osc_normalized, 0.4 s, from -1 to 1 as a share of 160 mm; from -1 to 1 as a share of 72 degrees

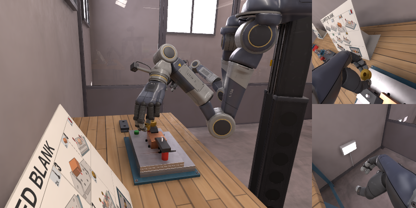R 422 -442 938, 36 50 -79, 82 -58 0, 42, tips 15 18 124, 24 75 125, 6 75 125, -10 40 66, -21 39 59. L 396 336 974, 0 0 -100, -20 -98 0, 25, tips 16 -26 124, 23 -66 125, 7 -65 125, -10 -42 56, -22 -42 51. Base. Camera 252 925 1212, 18 -95 -27, -98 -19 3

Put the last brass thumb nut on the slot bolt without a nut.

[0.000, -0.002, -0.001, 0.000, 0.000, 0.000, 0.13, 0.000, 0.000, 0.000, 0.000, 0.000, 0.000, 0.000, 0.000, 0.000, 0.000, 0.000, 0.000, 0.000, 0.000, 0.000, -0.228, -0.153, -0.079, -0.002, -0.001, 0.070, 0.78, 0.000, 0.000, 0.000, 0.000, 0.000, 0.000, 0.000, 0.000, 0.000, 0.000, 0.000, 0.000, 0.000, 0.000, 0.000, 0.000, 0.000, 0.000]
